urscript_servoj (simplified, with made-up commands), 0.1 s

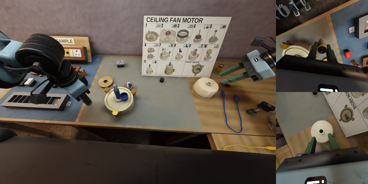R joints 115 72 -79 95 113 -78 125, 521 -371 933, 12 49 -86, 97 -24 0, 40. L joints 137 59 -102 133 -83 86 38, 385 239 907, 1 1 -100, 57 82 1, 29. Torso joints 356. Base. Camera 203 5 1245, 57 4 -82, 6 -100 0
right: servoj([2.0131, 1.2648, -1.3765, 1.6578, 1.9776, -1.3651, 2.1777])
right: rq_move(161)
left: servoj([2.3865, 1.0287, -1.7839, 2.3182, -1.4534, 1.4988, 0.6658])
left: rq_move(189)
set_torso([0.356])
set_base([0.000, 0.000, 0.0000])

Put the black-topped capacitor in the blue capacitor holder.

right: servoj([2.0155, 1.2649, -1.3752, 1.6571, 1.9783, -1.3676, 2.1779])
left: servoj([2.4876, 0.9670, -1.7400, 2.2781, -1.3213, 1.5478, 0.5981])
left: rq_move(202)
set_torso([0.355])
